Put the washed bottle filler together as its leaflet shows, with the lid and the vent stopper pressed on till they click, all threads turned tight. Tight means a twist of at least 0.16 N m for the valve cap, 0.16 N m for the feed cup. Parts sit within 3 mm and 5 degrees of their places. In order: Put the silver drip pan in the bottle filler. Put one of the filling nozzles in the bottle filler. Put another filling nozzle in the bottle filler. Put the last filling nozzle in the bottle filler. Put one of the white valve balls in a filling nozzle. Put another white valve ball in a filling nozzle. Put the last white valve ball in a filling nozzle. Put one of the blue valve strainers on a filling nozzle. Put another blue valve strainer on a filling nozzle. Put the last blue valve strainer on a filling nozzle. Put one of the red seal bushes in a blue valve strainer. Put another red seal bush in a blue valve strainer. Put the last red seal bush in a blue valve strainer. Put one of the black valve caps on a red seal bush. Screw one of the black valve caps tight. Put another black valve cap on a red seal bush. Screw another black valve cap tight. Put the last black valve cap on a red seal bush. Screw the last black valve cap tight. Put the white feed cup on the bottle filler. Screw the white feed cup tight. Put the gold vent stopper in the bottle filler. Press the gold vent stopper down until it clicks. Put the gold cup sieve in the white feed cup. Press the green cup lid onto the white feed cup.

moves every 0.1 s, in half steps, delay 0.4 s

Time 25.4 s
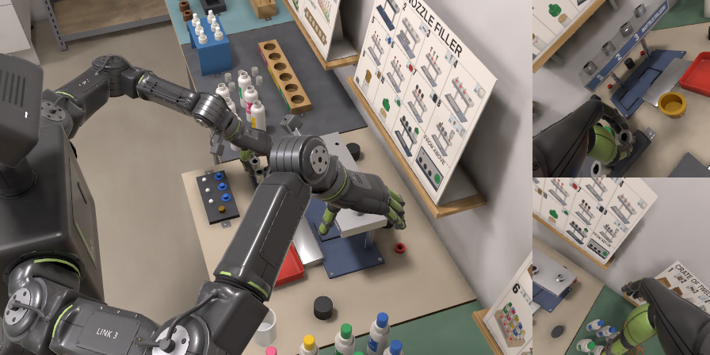C547 R526685397500600501596499527096t515488623i521606624m504606625r487607622l472604602e467657324 L480762499500600500400500497021t515473625i524437626m506435625r490460566l478461560e388713538

L497494500t502483495r500500497l501499497
L497482500r500500497
L499468499r500500497l500500498
L500458497
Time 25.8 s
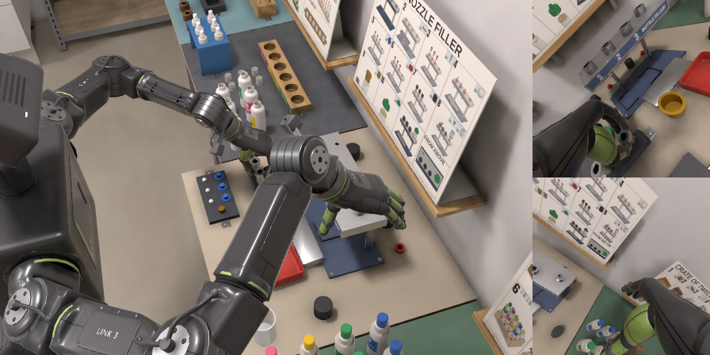C547 R526685397500600501596500527096t515488623i521606624m504606625r487607622l472604602e467657324 L480763499500600500400500497019t515470624i525437625m506436625r490460563l479461557e388713538

L504448496r500499497l500500498
L519434483
L537420464
L554414449r499499498l500499499e588484475
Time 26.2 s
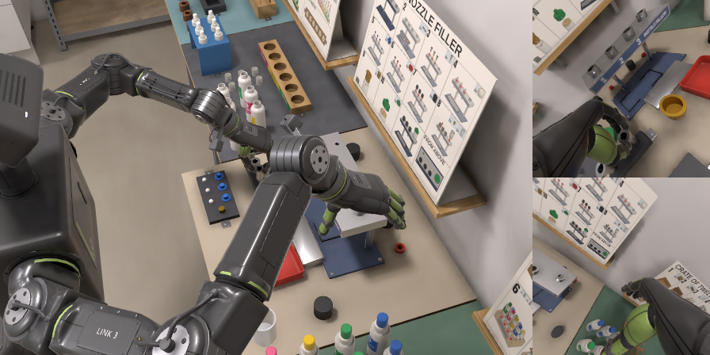C547 R526685397500600501596500527096t515488623i521606624m504606625r487607622l472604602e467657324 L480757499500600500400500497019t515470624i525437625m506436625r490460560l479460554e389711538

L564414440e601478466
L567414434
L565416434r500498499l500499499
L566416433
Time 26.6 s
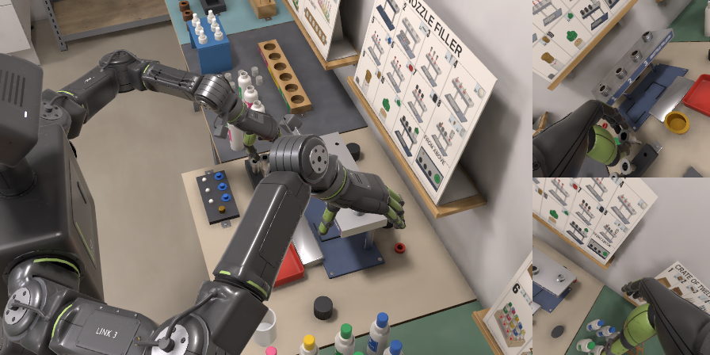C547 R526685397500600501596499527096t515488623i521606624m504606625r487607622l472604602e467657324 L487741492500600500400500497019t515470624i525437625m506436625r490459557l479460552e400709535

L567422434500500500500
L575432431
L577450434
L570474446
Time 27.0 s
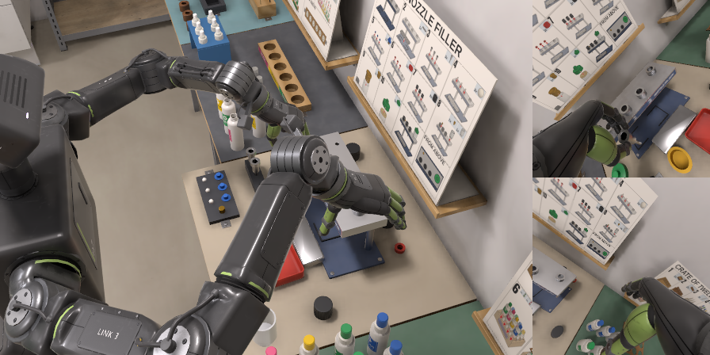C547 R526685397500600501596500527096t515488623i521606624m504606625r487607622l472604602e467657324 L502724478500600500400500497019t515470624i525437625m506436625r490457556l478459551e422703525

L553496463500500497500
L528504483
hold
hold
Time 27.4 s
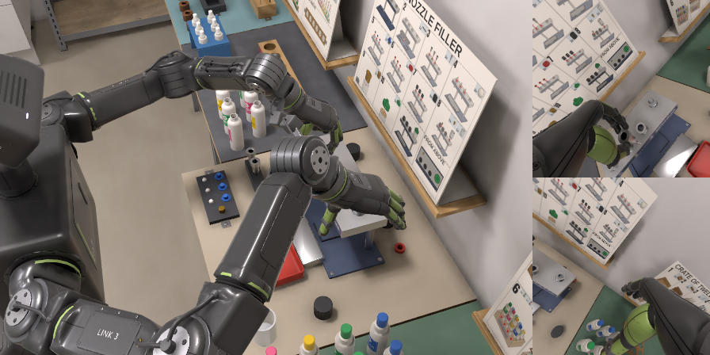C547 R526686396500600501596500527096t515488623i521606624m504606625r487607622l472604602e467657324 L519713463499600500400499498019t515470624i525437625m506436625r490457556l478458551e438695509

hold
hold
hold
L499498501
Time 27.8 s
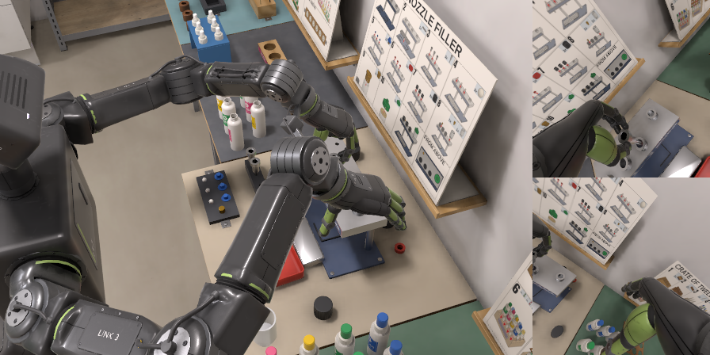C547 R526685397500600501596499527096t515488623i521606624m504606625r487607622l472604602e467657324 L522714462500600500400500498019t515470624i525437625m506436625r490457556l478458551e440694505

Lt503483495i498510497
L497498503
hold
hold
hold
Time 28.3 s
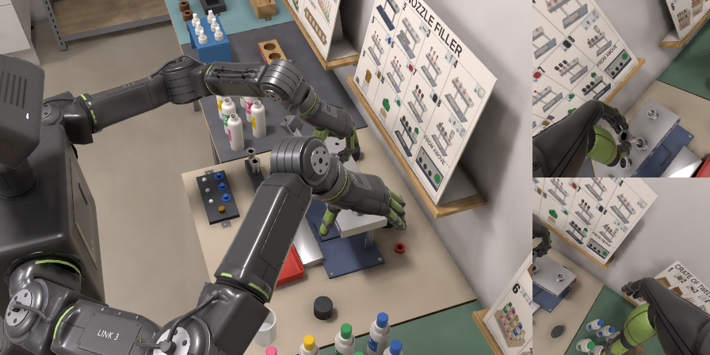C547 R526685397500600501596500527096t515488623i521606624m504606625r487607622l472604602e467657324 L522714462500600500400500498019t515470624i525437625m506436625r490457556l478458551e440695505

L498502504502500496500
L501506507503500495500
L500516506
L497526503e497506505
L497536503e494516505
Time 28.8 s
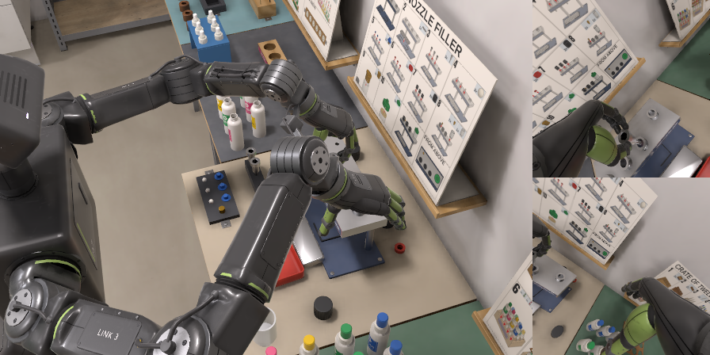C547 R526685397500600501596500527096t515488623i521606624m504606625r487607622l472604602e467657324 L522714462500600500400500498019t516470624i525437625m506436625r490457556l478458551e440695506

L499540501e496524501
L497544500e494524503
L496546501
L496536501
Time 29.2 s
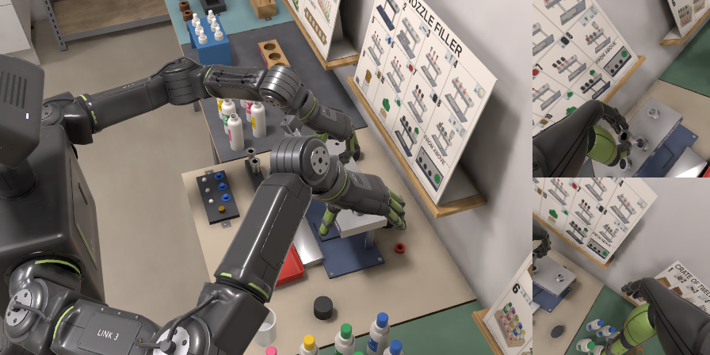C547 R526686397500600501596500527096t515488623i521606624m504606625r487607622l472604602e467657324 L522719463502600502400502498019t516470624i525437625m506436625r490457556l478458551e439697507

L497528500
L497520500
L497514500
hold
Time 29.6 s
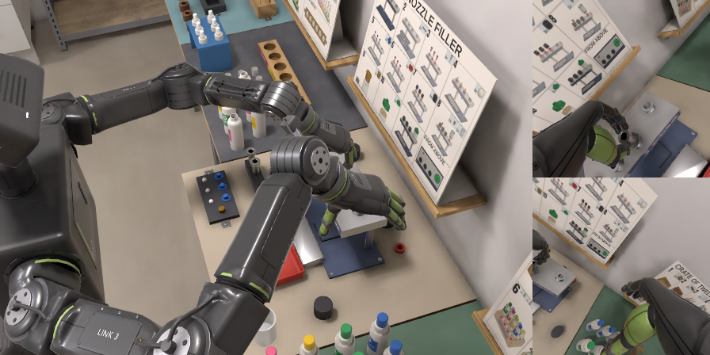C547 R526686397500600501596500527096t515488623i521606624m504606625r487607622l472604602e467657324 L522729464502600502400502498019t516470624i525437625m506436625r490457556l478458551e437702508

hold
hold
L499498501
L499494501
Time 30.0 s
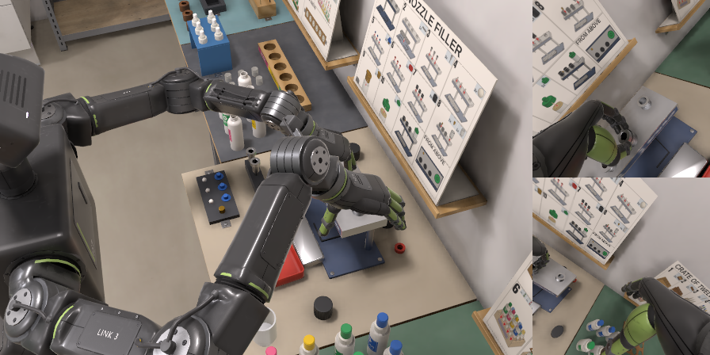C547 R526685397500600501596500527096t515488623i521606624m504606625r487607622l472604602e467657324 L522733463502600502400502498019t516470624i525437625m506436625r490457556l478458551e437704508

L497480500
L497462500
L499450501
L499448501
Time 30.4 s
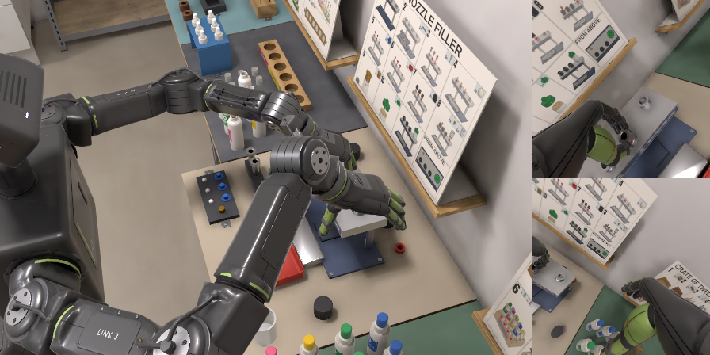C547 R526685397500600501596499527096t515488623i521606624m504606625r487607622l472604602e467657324 L522733463502600502400502498019t516470624i525437625m506436625r490457556l478458551e437704508

L497446500
L496448501
L488450508
L475460514
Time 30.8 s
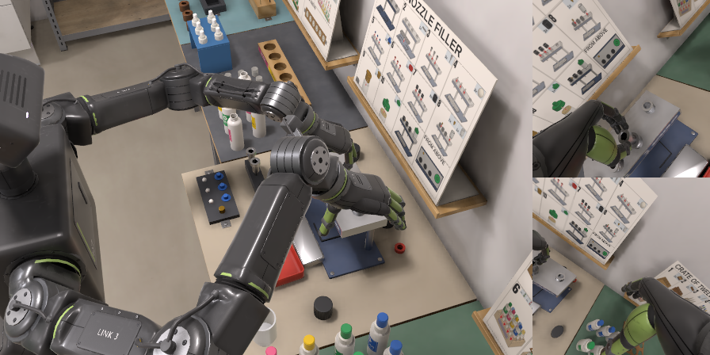C547 R526685397500600501596499527096t515488623i521606624m504606625r487607622l472604602e467657324 L522722463502600502400503498019t516470624i525437625m506436625r490457556l478458551e438700508

L452488530500500503500
L431514543e451514560
L422540557
L420554561499500501500
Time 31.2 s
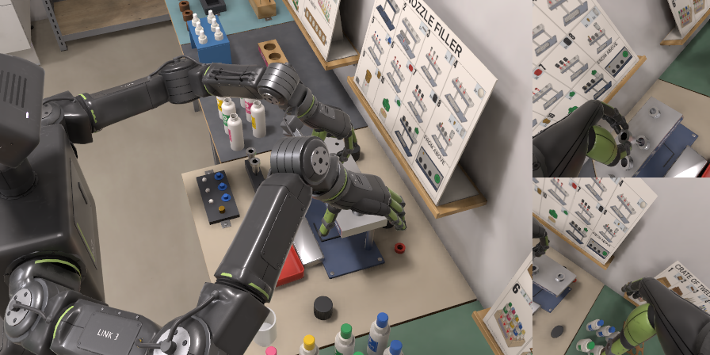C547 R526686396500600501596500527096t515488623i521606624m504606625r487607622l472604602e467657324 L520714465503600502400503498019t516470624i525437625m506436625r490457556l478458551e438695509

L423566564
L430570563
L431574564500500503500
L431572561
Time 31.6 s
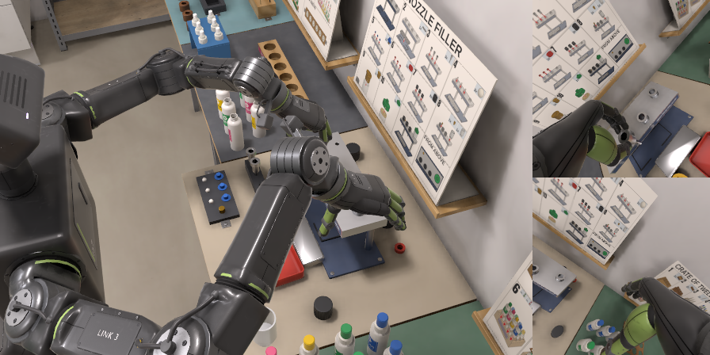C547 R526685397500600501596499527096t515488623i521606624m504606625r487607622l472604602e467657324 L505721476502600501400502498019t516470624i525437625m506436625r490457556l478458551e425701522

L433574560499500501500
L437572556499500501500
L452564543
L470554527499500501500
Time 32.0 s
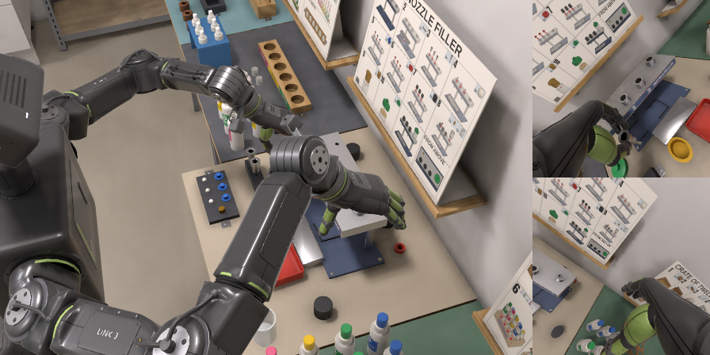C547 R526685397500600501596499527096t515488623i521606624m504606625r487607622l472604602e467657324 L490737489501600501400501497019t516470624i525437625m506436625r490457556l478458551e405708534

L485532511
hold
hold
hold
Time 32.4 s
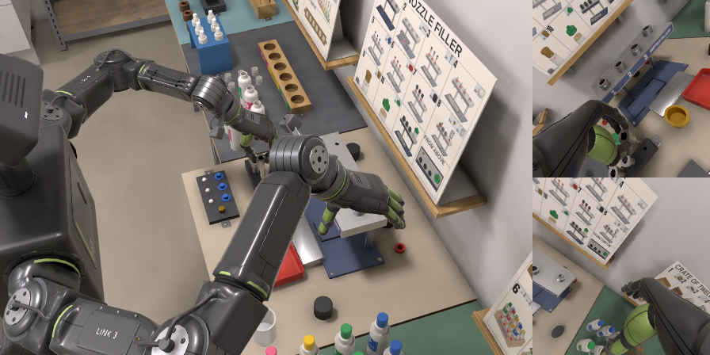C547 R526685397500600501596499527096t515488623i521606624m504606625r487607622l472604602e467657324 L480752499500600500400500497019t516470624i525437625m506436625r490457556l478458551e390710538

hold
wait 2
L500496497
hold
hold
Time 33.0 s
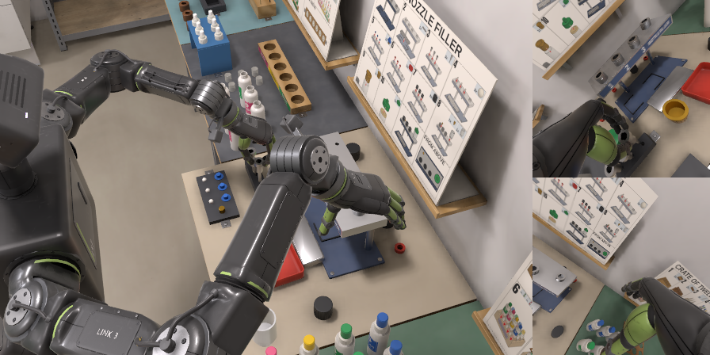C547 R526685397500600501596500527096t515488623i521606624m504606625r487607622l472604602e467657324 L480753499500600500400500497019t516470624i525437625m506436625r490457556l478458551e389710538

hold
L496504498503500497500
L495510497503500495500
L495512497
L496508498
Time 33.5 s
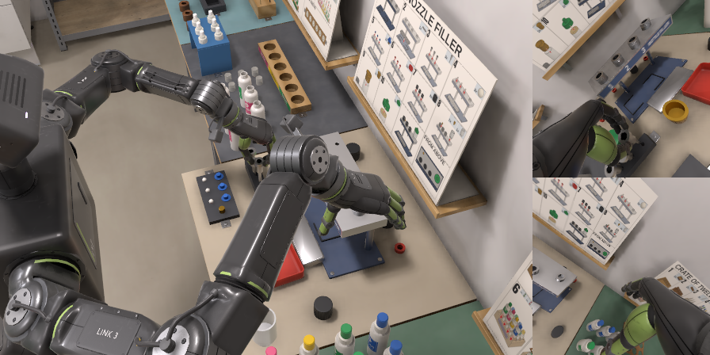C547 R526685397500600501596499527096t515488623i521606624m504606625r487607622l472604602e467657324 L480753499500600500400500497019t516470624i525437625m506436625r490457556l478458551e389710538

L497504500501500499500
Lt501483495m500507498
hold
hold
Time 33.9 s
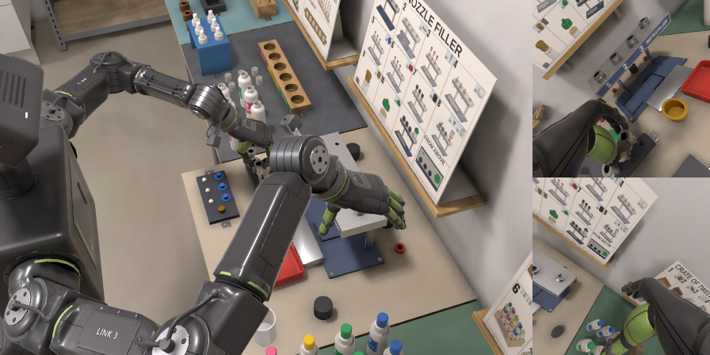C547 R526685397500600501596499527096t515488623i521606624m504606625r487607622l472604602e467657324 L479755499502600501400502497019t516470624i525437625m506436625r490457556l478458551e388711538

L499500499
L499502499
L499506499
L497506500
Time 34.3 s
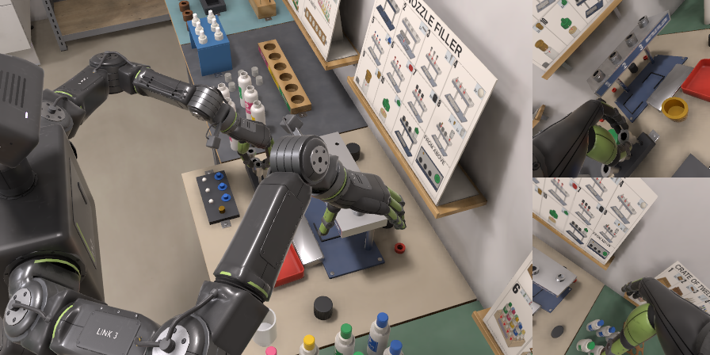C547 R526685397500600501596500527096t515488623i521606624m504606625r487607622l472604602e467657324 L479756499503600502400503498019t515470624i525437625m507436625r490457556l478458551e388711538

hold
hold
L497498497
hold
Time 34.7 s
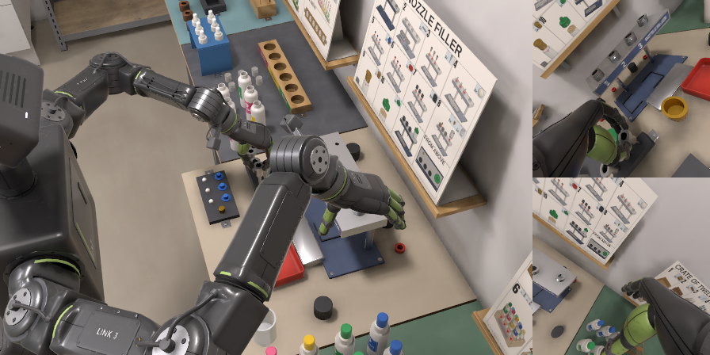C547 R526685397500600501596500527096t515488623i521606624m504606625r487607622l472604602e467657324 L479757499503600502400503497019t515470624i525437625m507436625r490457556l478458551e388712538

L499500499
L499506499
L499514499e500500500
L497518500e501500499
L499516501
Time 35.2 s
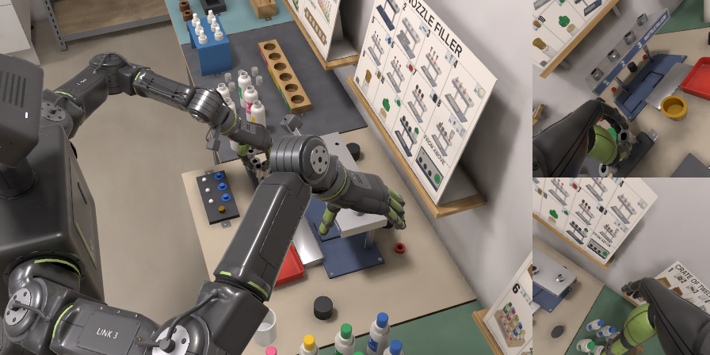C547 R526685397500600501596499527096t515488623i521606624m504606625r487607622l472604602e467657324 L479757499503600502400503497019t515470624i525437625m507436625r490457556l478458551e387712538

L499512499
L499506499
L499502499t503483495i497510497m499508497
hold
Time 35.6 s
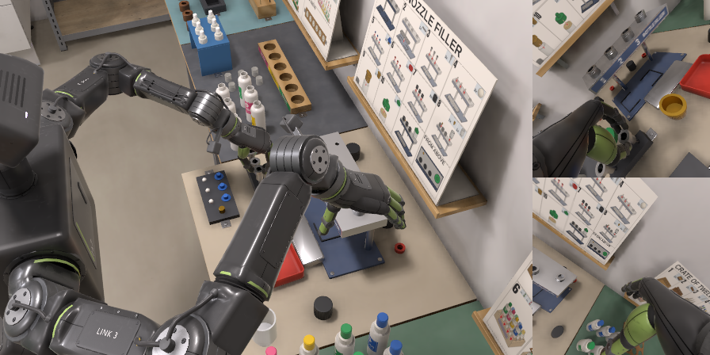C547 R526685397500600501596499527096t515488623i521606624m504606625r487607622l472604602e467657324 L479761499503600502400503498019t515470624i525437625m507436625r490457556l478458551e387712538

hold
hold
hold
Ri501500500r500492501l500499501
